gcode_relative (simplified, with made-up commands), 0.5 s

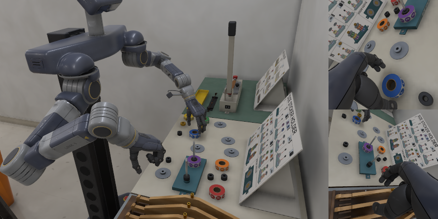R 361 -328 208, 1 1 -100, 54 84 1, 44, tips 15 17 124, 24 76 125, 6 76 125, -10 40 66, -21 39 59. L 384 184 51, 0 0 -100, -80 60 0, 76, tips 15 -1 124, 23 -92 125, 6 -92 125, -10 -41 66, -21 -39 59. Base. Camera 637 -874 697, -32 83 -45, 94 34 -5

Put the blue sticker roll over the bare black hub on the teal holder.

T1 G91 G1 X0.0 Y0.0 Z0.0 A0.0 B0.0 C0.0 S44.1
T2 G91 G1 X-0.7 Y-0.4 Z-25.1 A0.3 B0.4 C0.0 S59.6
T2 M100 (thumb) 0.0 -9.1 0.0
T2 M100 (index) 0.0 8.4 0.1
T2 M100 (middle) 0.0 8.8 0.0
